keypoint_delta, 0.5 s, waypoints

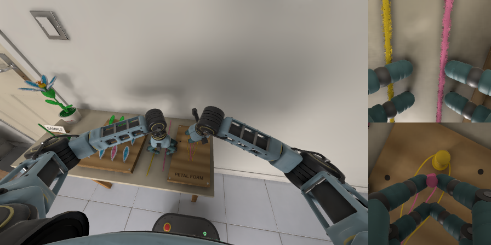R 49 476 333, -14 91 38, 94 0 33, 5, tips 18 -8 130, 19 13 131, -19 5 130, -19 -5 130. L -99 549 297, 1 100 0, 100 -1 -3, 28, tips 19 21 109, 19 -23 110, -19 -23 109, -19 23 110. Base. Head 7 48. Camera 522, 0 75 66, 100 0 0

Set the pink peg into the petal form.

R501511501505501501496501498t500523486i500464477m500469476r500531477 L502503499481500502515499501t500491500i500509500m500509499r500491499 E500500
